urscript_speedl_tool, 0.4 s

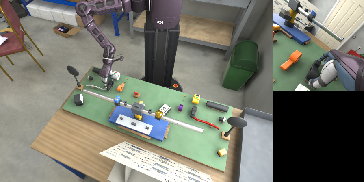R -206 831 678, 5 96 -26, -38 -22 -90, 40, tips 13 4 104, 13 76 105, 5 37 62, -8 34 56, -18 33 50. Base. Camera 1725, -4 80 59, 100 5 0

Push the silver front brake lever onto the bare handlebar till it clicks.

speedl(in_tool([0.002, 0.003, -0.015, 0.00, 0.00, 0.00]), a=5)
rq_move(184)
set_thumb([0.002, 0.048, -0.005])
set_index([0.002, -0.046, -0.003])
set_middle([0.000, 0.000, -0.012])
set_ring([-0.002, 0.000, -0.007])
set_little([0.002, 0.000, -0.006])
set_base([0.000, 0.000, 0.000])
